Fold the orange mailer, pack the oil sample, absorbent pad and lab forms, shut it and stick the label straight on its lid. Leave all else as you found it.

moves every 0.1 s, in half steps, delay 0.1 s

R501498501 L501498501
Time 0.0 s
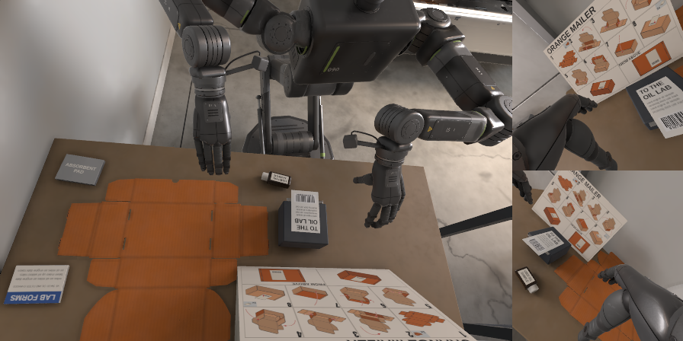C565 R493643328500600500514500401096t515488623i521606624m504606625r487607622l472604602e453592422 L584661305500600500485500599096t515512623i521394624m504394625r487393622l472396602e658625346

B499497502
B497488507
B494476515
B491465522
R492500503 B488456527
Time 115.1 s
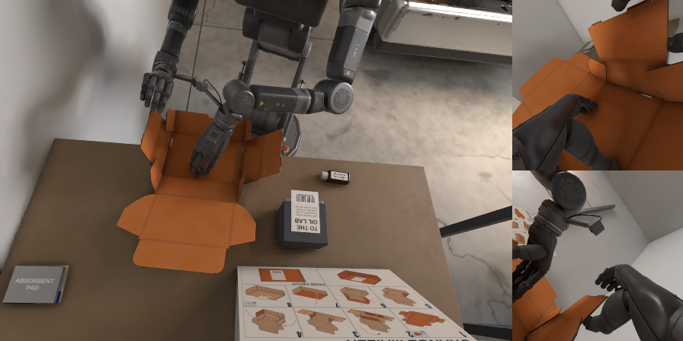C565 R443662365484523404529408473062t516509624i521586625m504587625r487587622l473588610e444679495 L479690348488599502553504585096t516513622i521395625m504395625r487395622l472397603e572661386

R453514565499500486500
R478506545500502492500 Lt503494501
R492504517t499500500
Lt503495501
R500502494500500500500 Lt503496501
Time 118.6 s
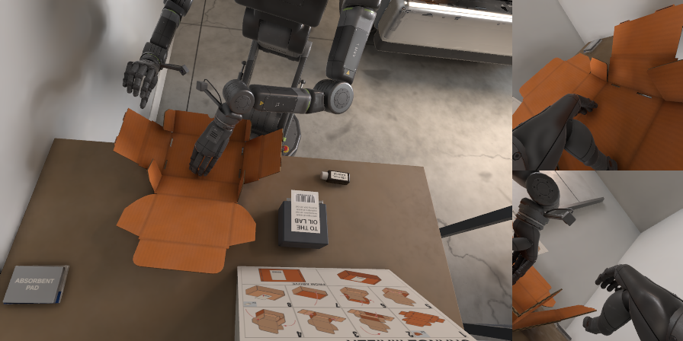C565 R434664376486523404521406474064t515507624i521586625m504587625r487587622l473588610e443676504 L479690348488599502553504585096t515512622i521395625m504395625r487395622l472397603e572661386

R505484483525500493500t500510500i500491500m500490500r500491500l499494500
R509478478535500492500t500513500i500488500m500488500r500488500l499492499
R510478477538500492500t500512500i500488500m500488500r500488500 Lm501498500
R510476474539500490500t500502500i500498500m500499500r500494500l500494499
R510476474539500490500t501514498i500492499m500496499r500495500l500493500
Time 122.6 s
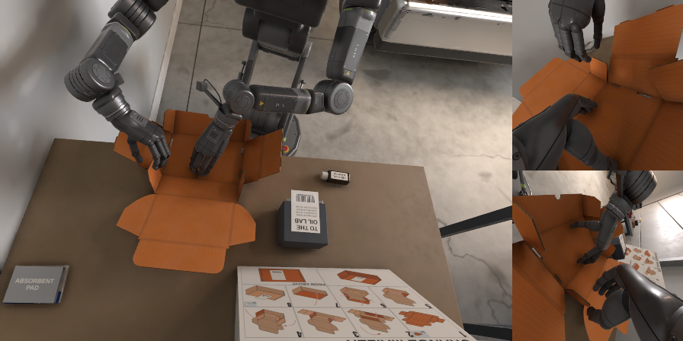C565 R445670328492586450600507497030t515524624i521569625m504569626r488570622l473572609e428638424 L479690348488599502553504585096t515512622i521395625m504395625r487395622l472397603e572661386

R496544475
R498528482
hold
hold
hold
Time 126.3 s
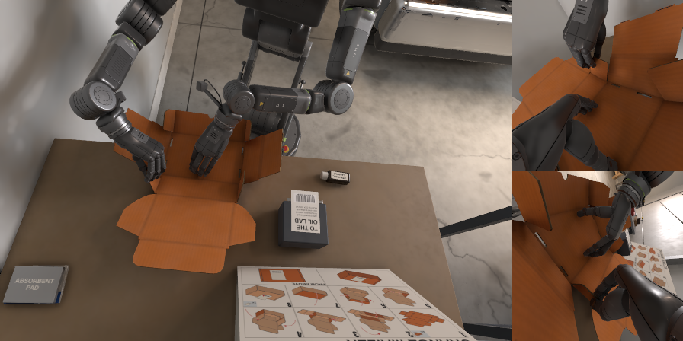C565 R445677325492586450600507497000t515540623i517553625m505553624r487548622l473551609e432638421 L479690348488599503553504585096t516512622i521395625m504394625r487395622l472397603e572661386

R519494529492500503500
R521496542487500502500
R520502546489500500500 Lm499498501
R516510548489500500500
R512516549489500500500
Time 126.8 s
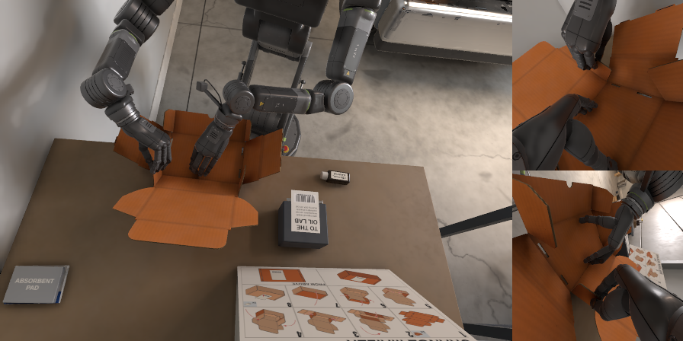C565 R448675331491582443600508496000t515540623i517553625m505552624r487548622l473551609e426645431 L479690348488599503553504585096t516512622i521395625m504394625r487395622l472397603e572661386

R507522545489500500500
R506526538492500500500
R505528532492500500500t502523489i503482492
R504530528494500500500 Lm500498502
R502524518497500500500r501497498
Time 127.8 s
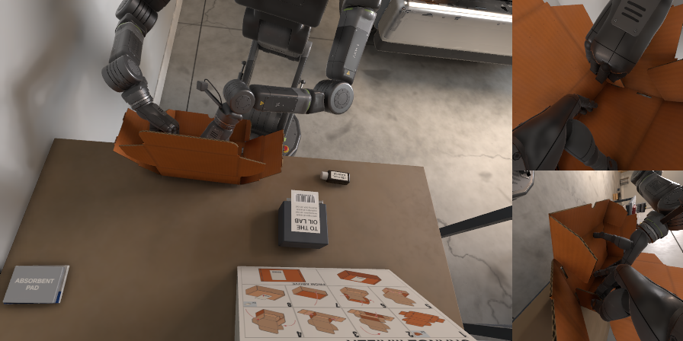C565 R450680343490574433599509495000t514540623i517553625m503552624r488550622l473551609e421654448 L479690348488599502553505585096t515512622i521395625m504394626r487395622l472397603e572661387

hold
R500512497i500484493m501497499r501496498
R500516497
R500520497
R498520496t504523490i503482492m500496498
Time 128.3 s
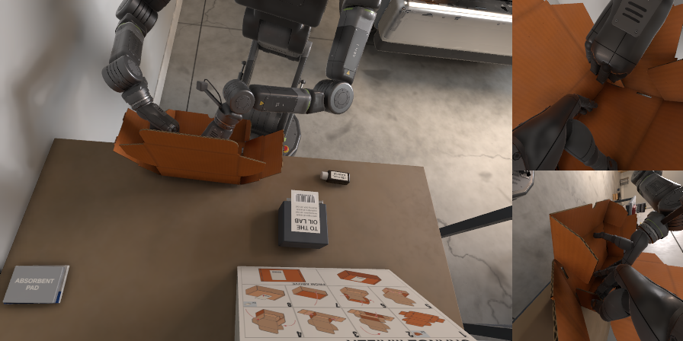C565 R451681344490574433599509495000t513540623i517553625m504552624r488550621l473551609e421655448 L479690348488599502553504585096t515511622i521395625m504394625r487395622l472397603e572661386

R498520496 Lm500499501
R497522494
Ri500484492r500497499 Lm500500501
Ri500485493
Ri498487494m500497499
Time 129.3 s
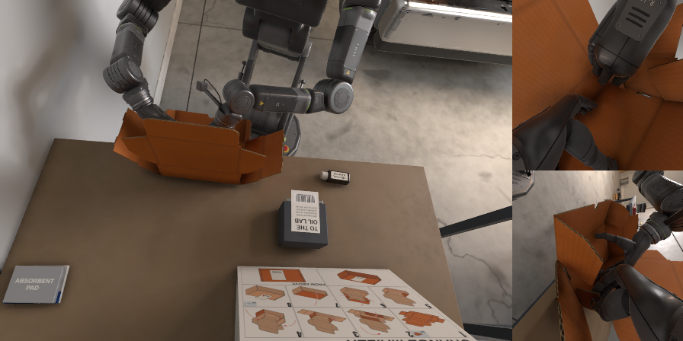C565 R450682344490574433600508495000t515541623i522554625m503552624r487550621l473551609e421655448 L479690348488599503553504585096t516512622i521395625m504394625r487395622l472398603e572661386

R498522493 Lm500501501
hold
R498522493 Lm500502502
hold
R498524493
hold
Rt504524489m501495497r501497499 L503534500
L498502496500500500500
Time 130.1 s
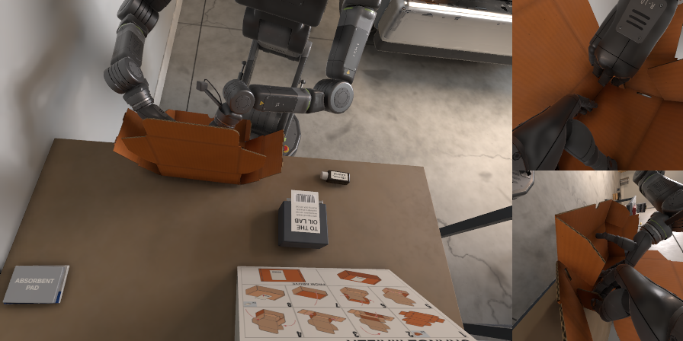C565 R451682344490573433599508495000t514540623i520553625m503552624r487550621l473551609e421655448 L479690348488599503553504585096t516511622i521395625m504394625r487395622l472397603e572661386

L502486504503500500500
R497524494 L503466514m500503501
L514436526500494500500t498502501m500500499l500499499
L524414533494490500500t497503500
L539422534487480502500t497503500
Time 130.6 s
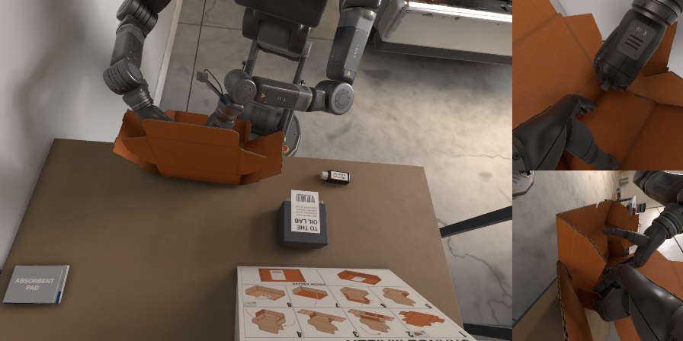C565 R450683343490573433600508495000t514541623i520553625m504552623r488550622l473551609e421655449 L481679352488599502550505586096t516511624i521395625m504396626r487395622l472399604e573660385

L556448530483472503500
L566470529482468502500
R500524497 L566478529480466501500e529514510
L566480529480466501500e523512508
L566480529480466501500e519512509
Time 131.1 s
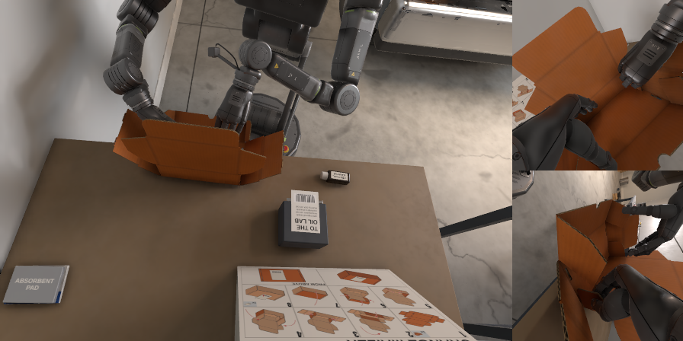C565 R450683343490573433600508495000t514541623i520553625m504552623r488550622l473551609e421655449 L496670360488598482526521594096t515511623i521395625m504395625r487395622l473400604e579663387

L566480529480466501500e515512511
L565478527479466502500e508514515
L559480528479468502500e491554563
L556484525480468501500e477580604
L558484526482468499500e473580620
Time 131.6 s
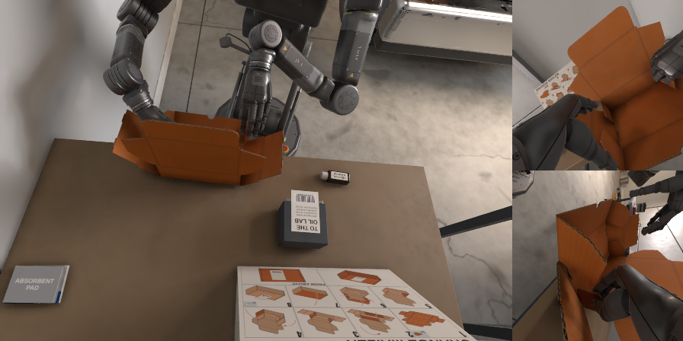C565 R450683343490573433600508495000t514541623i520553625m504552623r488550622l473551609e421655448 L509665366492593464502536593096t515511623i521395625m504395625r487395622l473400604e581668392

L563482526482466499500e483558604
R500524500 L563482526480466501500e489544588
L557484523482470502500e496532572
L542488517486478501500e499520551
L523494508493488499500
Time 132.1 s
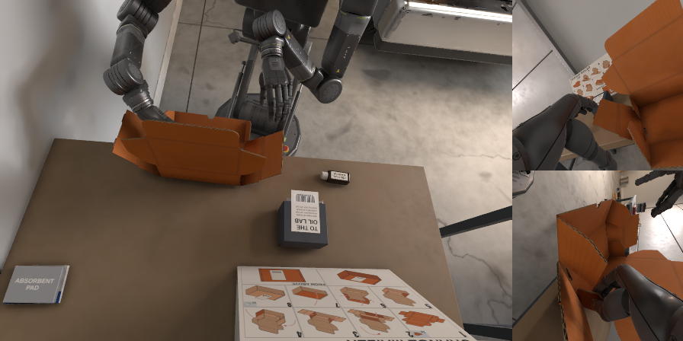C565 R450683343490573432600508495000t513541623i520553625m504552623r488550622l473551609e421655448 L525660372503586449477550583096t515511623i521395625m504395625r487395622l473400604e577683419

hold
R500526500
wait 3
L498502496
L497504492
hold
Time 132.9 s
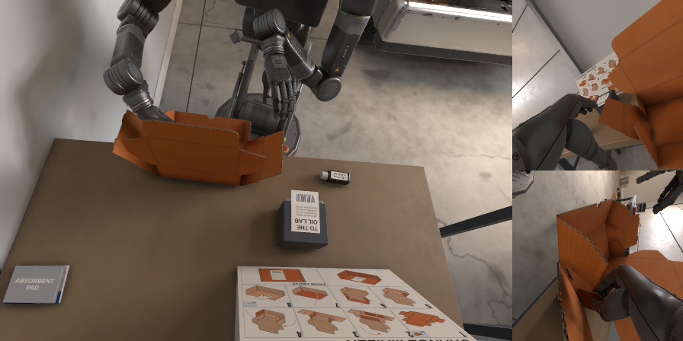C565 R450683343490573432600508495000t513541623i520553625m504552623r488550622l473551609e421655448 L526660373504585448476551582096t515511623i521395625m504395625r487395622l473400604e577683420

hold
hold
L525522491494500500500e542514534
L550544484489502503500e593518553
L564568483483506506500e630514572
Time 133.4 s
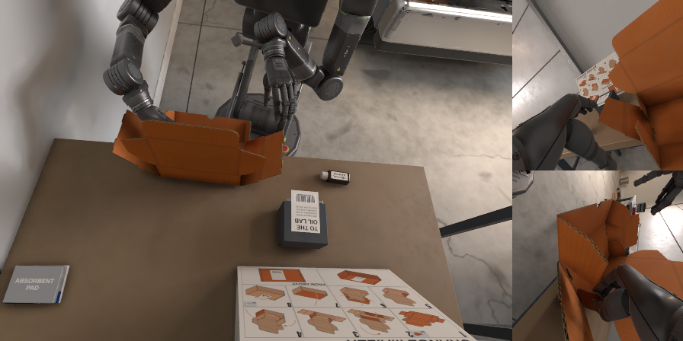C565 R450683343490573432600508495000t513541623i520553625m504552623r488550622l473551609e421655448 L530664371504583445476554581096t515511623i521395625m504395625r488395622l473400604e585685425

L555578485482510508500e633502569
L518578492483516509500
L476564497488518510500
L442534501495518509500
L428506504497516506500
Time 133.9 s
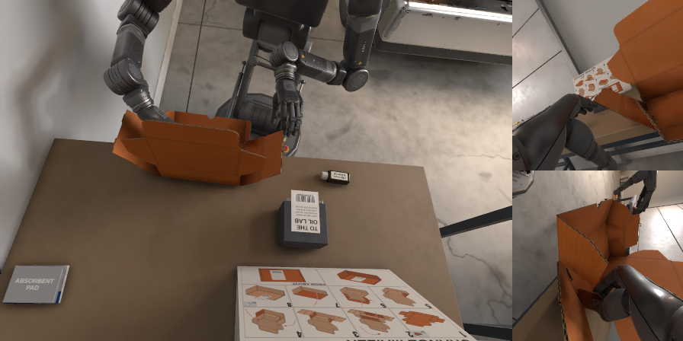C565 R450683343490573432599508494000t513541623i520553625m504552623r488550622l473551609e421655448 L531679369490576436481562576096t515511623i521395625m504395625r488395622l473400604e604685435

L424494503493514507500
L426498497486512509500e461504486
L436502492483508509500e471502484
L447502486483506509500e477500481
L460502479489504506500e479496470
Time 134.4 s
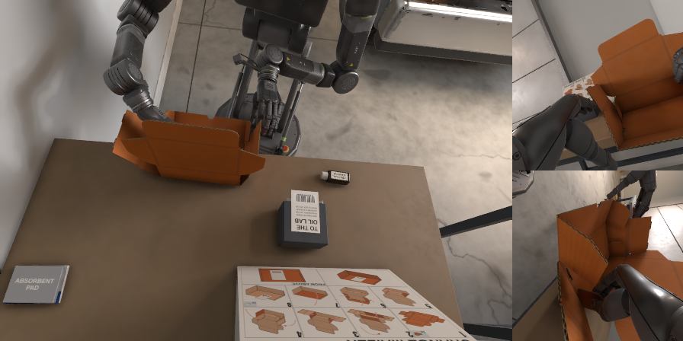C565 R450683343490573432600508495000t513541623i520553625m504552623r488550622l473551609e421655448 L515678369480569430483568572096t515511623i521395625m504395625r488395622l473400604e596686432

L469498471e482496467
L484496477
Li501499500
hold
hold
L501496484513504501500i501505501m500506500r500505500l500505503
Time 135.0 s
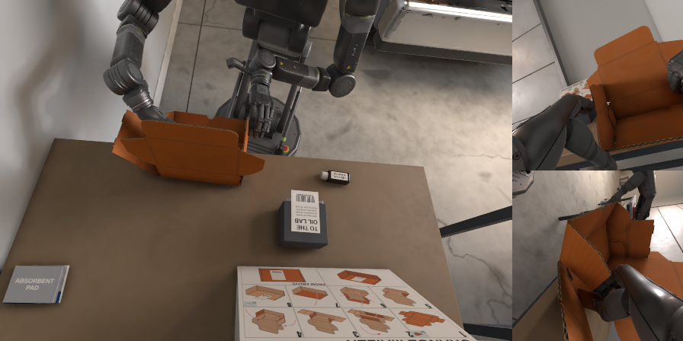C565 R450683343490573432599508494000t513541623i520553625m504552623r488550622l473551609e421655448 L510678365478566428482570569096t515512623i520395624m504395625r488395622l473400604e592685427

L500490473523508502500i501511501m500511500r500511500
L502484466527510503500i501509501m499500500r500506500l499501500
L500486470526508502500t500488503i501502500m500499500
L499488477521504501500t501476505i501505502m500500501
L497490483514502499500t501469504i501509503m500506501
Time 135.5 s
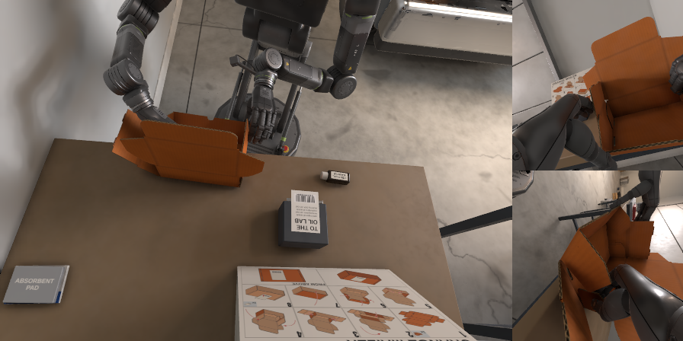C565 R450683343490573432599508494000t513541623i520554625m504552623r488550622l473551609e421655448 L511676361473576442485557581093t514508624i520402626m504399625r488402622l472402605e591684423

L497494486510498498500t501475502
L495494487507498498500t501480500i501512501m500507500r500503500l500503502
L494496489506496497500t501485499i501512500r500504500
L493498490501496496500t501487499m500505499r500504500l501504502
L493498493501496496500t501488498i502510499m500504499r500504500l501504502
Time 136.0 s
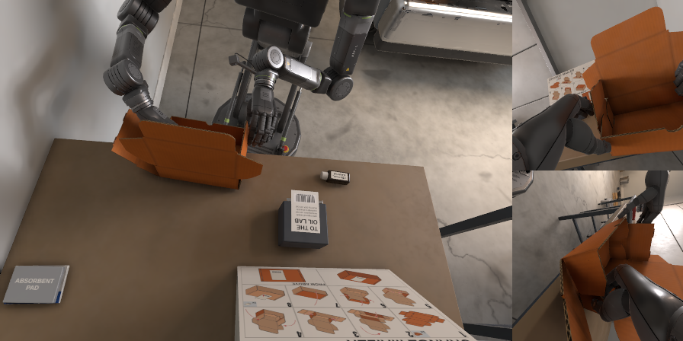C565 R450683343490573432599508494000t513541623i520554625m504552623r488549622l473551609e421655448 L510674358475580446483552584060t515483627i519410627m504408626r488405622l472404606e587684422

L493498493501496496500t501488497i502510499m500504499r500504500
Li502511500m500504500r500504500l500503501
Lt502486496i502517499m500508500r500506500l500505502
Lt502485495i502521498m500515499r500510500l499509501
Lt501493497i502516498m500511499r500514500l499512500
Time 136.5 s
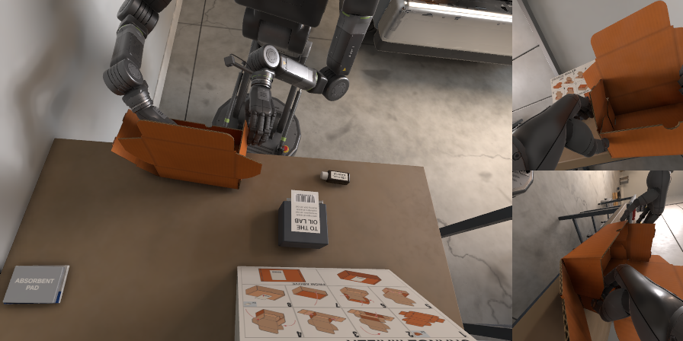C565 R450683343490573432599508494000t513541623i520554625m504552623r488549622l473551609e421655448 L510673358478581445481552583046t515477625i519415626m504416625r488412622l473411609e584684422

Lt501502499i502509499m500507500r500516500l500514499
hold
L495502493497504497500t500503501i501503500m500500501r500505500l500504500
L492500488493504493500t500504501i501501500m500498500r500497500l500497500
L491500481491506492500t500506501i501499500m500496500r500493500l500493500
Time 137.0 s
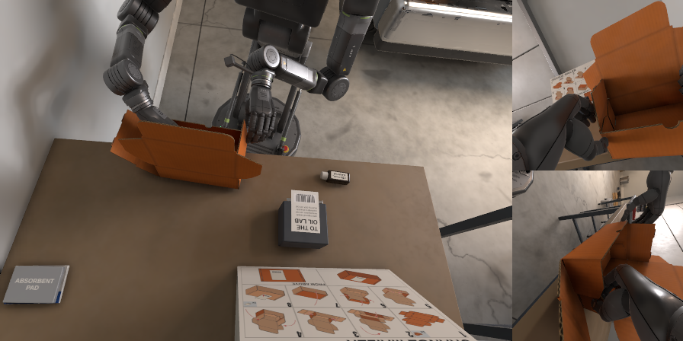C565 R450683343490573432599508494000t513541623i520554625m504552623r488549622l473551609e421655448 L510674357479580444483553583040t514479624i520424625m504426625r488429622l473426609e585684421

L491500481491506489500t501505500i502498500r500493500e505492477
L489502482495504487500
L487502488497502486500t502501500
L484502494501504484500t502499500
L483504498505506483500t502498500i503501500
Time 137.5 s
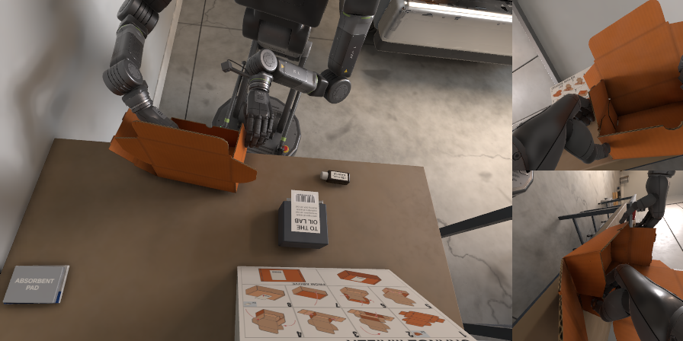C565 R450683343490573432599508494000t513540623i520554626m504551623r488548621l473551609e421655448 L509673354485579441489558580052t514487624i519420625m504422625r488421622l473420609e584682417

L482504499508508483500t502496500i502501500r500503500l500502500
L482506499509510481500t502491500i502505500m500502500r500505500l500505500
L480508498513510480500t502485499i502509500m500503500
R504524504 L479508497521508481500t502479497i503513499m500505499
L479506494525506482500t502482497i503512499m500503499
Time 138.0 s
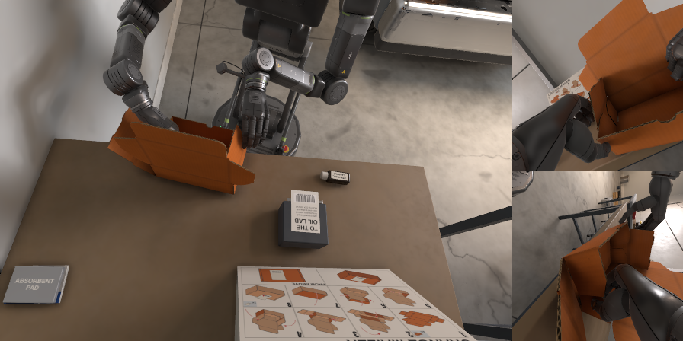C565 R450683342489573432599509494000t514540623i520554626m504551623r488547621l473551609e421655448 L508674353495585447500553585047t515483624i517418625m504424625r488426622l473424609e579681414

L481504494525504482500t501489498i503510499m500503499r500503500l500503500
R507526504 L486506495519504485500t500496499i503508500m500502500r500504500l500504500
Lt500499500i504506500
Lt500501500i504505500m500500501
Lt500501500i504504500
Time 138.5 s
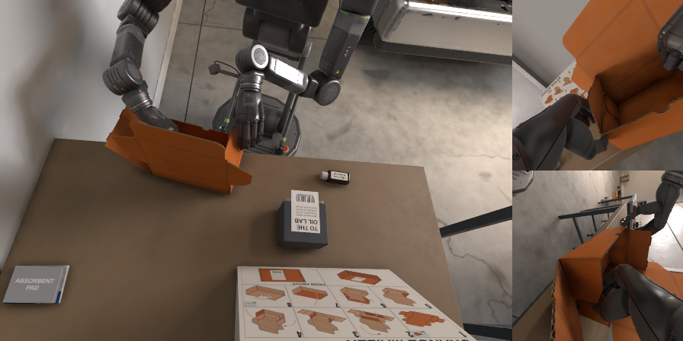C565 R449683343489573432599509493000t514540623i520555626m504550623r488547620l473551609e421655448 L506674353504591458505542591037t515476624i517422625m504428624r488429622l473428609e573679411

Lr500501500l500501500
Lt501500500
L490510499501506501500t501500500i503503500m500499500r500499500l499499501
L493510499493508510500t500506501i503498501m500493501r500492500l500495501e526506502
L494508497484510518500t500512501i503491501m500487501r500486500l499484500e544510508
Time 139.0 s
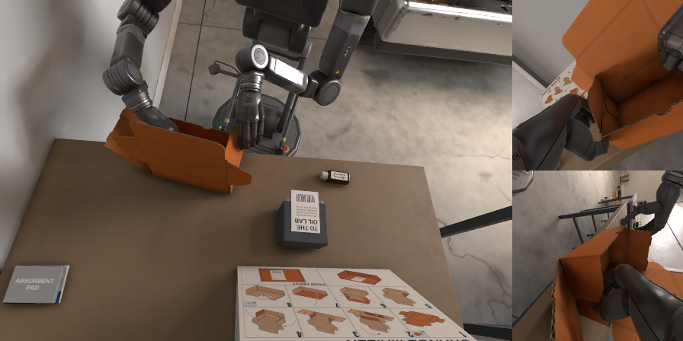C565 R449683343489573432599509493000t514540623i520555626m504550623r488547620l473551609e421655448 L506674353503590457505543590041t515481624i517423625m504427625r488430622l473428609e575679411

R507524504506496500500 L498504496478510523500t500514500i504488501m500487500r500486500l500482499e556512514
L501500493476510526500t501511499i504489500m500490499r500487500
L505500494476510526500t502506499i504493499
L507500495475508524500t502502500i504496500
L505498494478508521500i504498500
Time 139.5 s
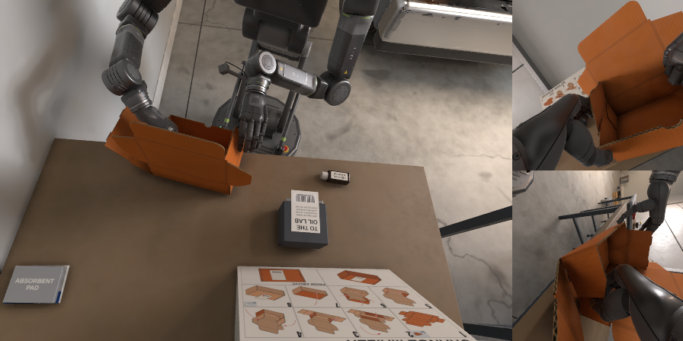C565 R449683343490573432599508494000t515540623i520555626m504550623r488547620l473551609e421655449 L506674352484581443501558581073t514499624i519410625m504412625r488412622l472409609e585682415

R509526503 L503496494484508515500t502498500
L500496494486512509500t502497501i501500500r500501500l500501500
L497496494490512505500t501490501i499504500m501502500r500505500l500504501
L495494493490514502500t501486501i499507501m501503500
L495494493493514502500t501489501i499505501m500502500
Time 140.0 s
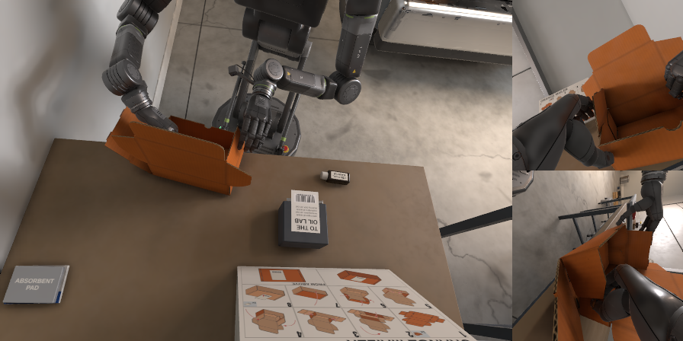C565 R449683343490573432599508494000t515540623i520555626m504550623r488547620l473551609e421655448 L506673351470570435501569573075t514500624i521409625m504412625r488413622l473411609e595681416

L495494493493514502500
L495494493497514500500l500501500
L493496493500514497500e520486478
L491496492504516496500
L488498492510516493500
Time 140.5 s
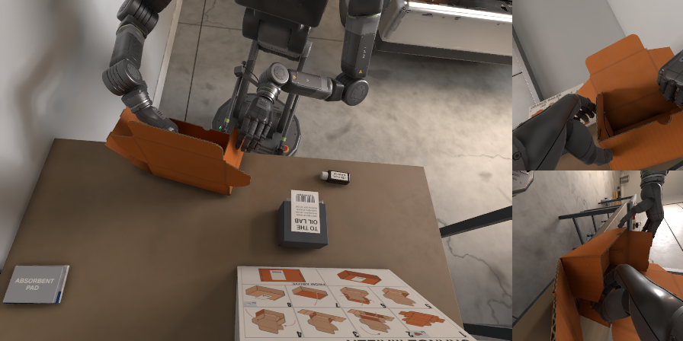C565 R449683342489573432599509494000t515540623i520555626m504550623r488547620l473551609e421655448 L505672350464568436508571570070t513497624i519412626m504413625r488415622l473413609e599679413

L488502492515518490500
L487502491517518488500t502492500i502502500m500501500l500501500
L488502492514514488500t502493500
Lt502494500i502501500r500501500
L494502497503504497500t502497500i502500500
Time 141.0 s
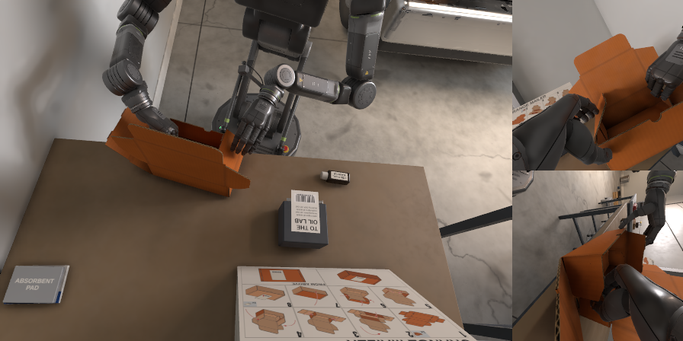C565 R449683342489573432599509494000t515540623i520555626m504550623r488547620l473551609e421655448 L503672349462577448522562575067t513495624i519413626m504414625r488415622l473414609e601675405

Li502499500m500499500
Lt501498500i502499500
L497504497501502499500t501497500i502500500
L497506494504504493500t501493500i501503500m500501500
L497508492508506486500t502491500i501505500m500502500
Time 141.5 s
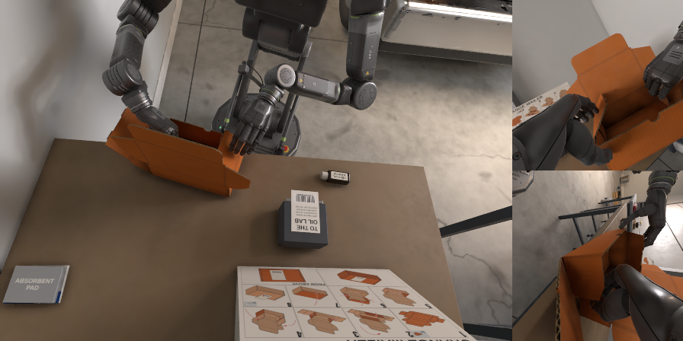C565 R449683342489573432599509494000t515540623i520555626m504550623r488547620l473551609e421655448 L502672349463578450525560576069t514495624i520411625m504413625r488416622l473414609e601674404

L495508490511508480500m500503500r500502500l500502500
L495510487512508478500t501491500i501505500m500503500r500503500
L497512489513502477500t501491500i501505500l500503500
L497512492513492477500t501491500i501506500m500502500r500503500
L497512494513486477500
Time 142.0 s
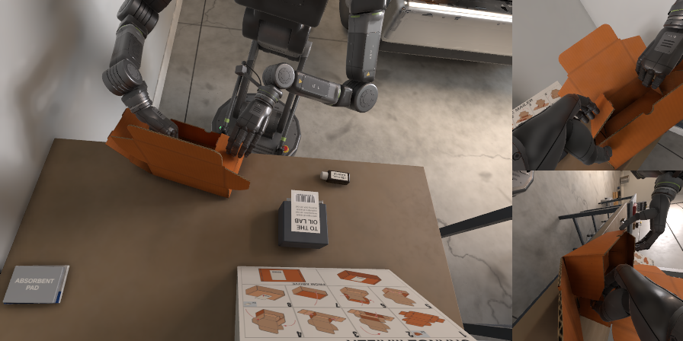C565 R449683343489573432599509494000t515540623i520555626m504550623r488547620l473551609e421655448 L502673348475587458536548580062t515492624i521413625m504417625r488419622l473418610e597671397

L497512494512482478500t501492500m500503500r500502500l500502500
L501512496508478483500e453498489
L504512496505476488500t501492500i499504500r500502500
L505512494503474491500
L504510496503476491500
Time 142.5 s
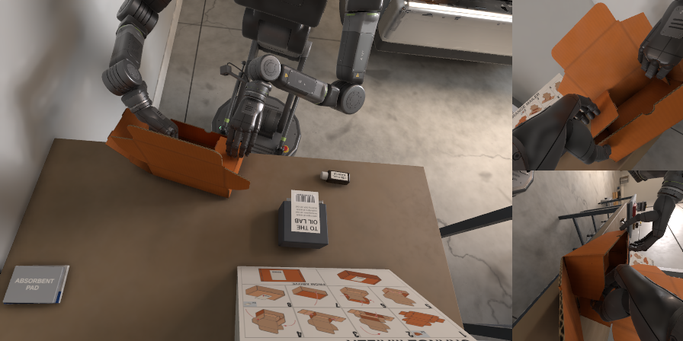C565 R449683343490573432599508494000t515540623i520555626m504550623r488547620l473551609e421656448 L502674348491591460528541587059t514490624i521416625m504416625r488422622l473419609e588670395

L504510496503482494500
Lt502493500i500504500m500505500l500501500
Lt502492500i500505500
L505510494503498497500t502490500
hold
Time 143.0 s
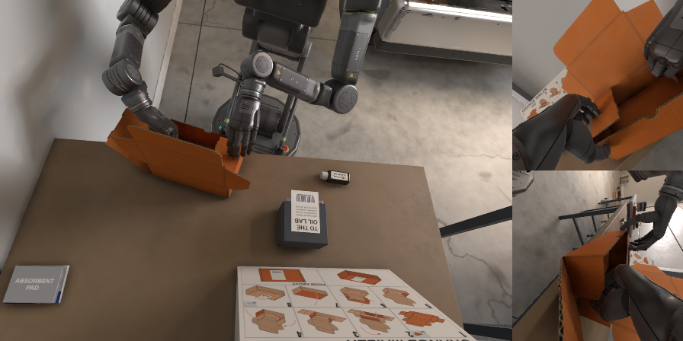C565 R449683343490573432599508494000t515540623i520555626m504550623r488547620l473551609e421655448 L502674348496591459521541589056t513488624i522417625m504417625r488422622l473420609e582671396

Lt502490499i499506500m500505500r500502499l500502500
hold
hold
Lt502491499i500507500m500506500r500501500l500502500
hold
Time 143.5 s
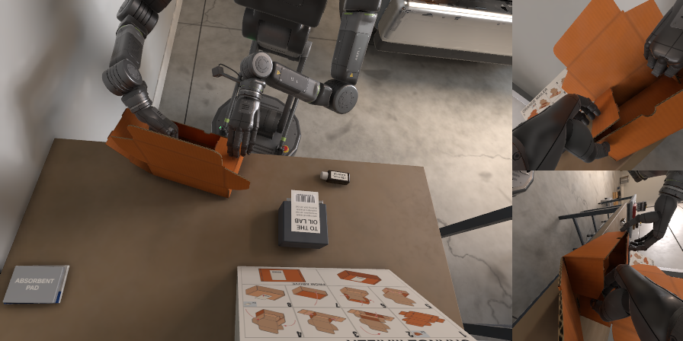C565 R449683343490573432599508494000t515540623i520555626m504550623r488547620l473551609e421655448 L502674348497591458521541589053t514485624i521418625m504418625r488424621l473422609e582671396

Lt501494500i500505500r500501500 B506502500
L506512497 B518505500
B531509500
Lt501493499i500504499m500504499r500502500l499502500 B535510500
B528508500
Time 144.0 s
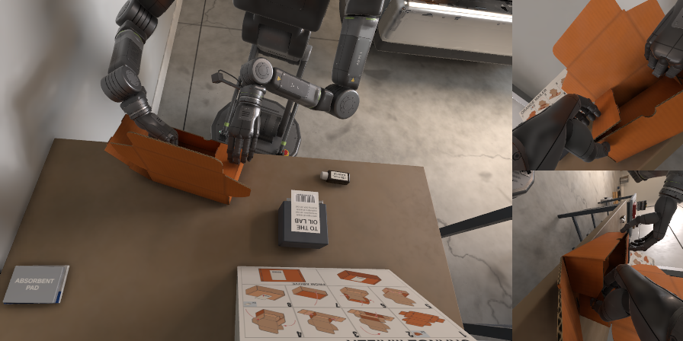C565 R450684332490573433599508494000t516541623i520555626m504550623r488547620l473551609e421656437 L502674336497591459521541589049t514485624i521422625m504420625r488425621l473424609e582670385

Li500503500m500505500 B514504500
hold
Lt502494500m500504501
Lt502496500i500502500r500501500
Lt501499500i500501500
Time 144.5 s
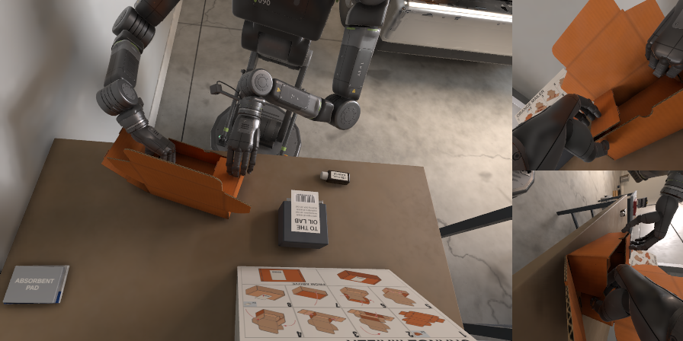C565 R449684328490573432599508494000t516541623i520555626m504551623r488547620l473551609e421656434 L502674333497591458521541589046t514482624i521423625m504419625r488427621l472425609e582671381

Lm500505500
Lt501500500i500499500
Lm500504500
Lt502499500
hold
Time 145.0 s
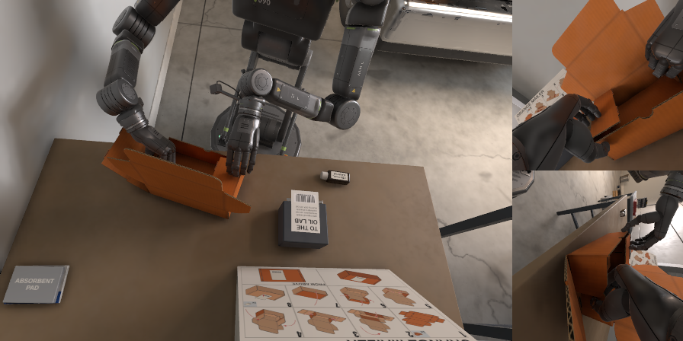C565 R449684328490573433599508494000t516541623i520555626m504551623r488547620l473551609e421656434 L502674333497591459521541589049t513485624i521422625m503420625r488428621l472425609e582671381

Lt502499500
R501500499500500500500 L501500499500500500500
L501502499t501498500
L504508498501498499500t501496500
L507516498
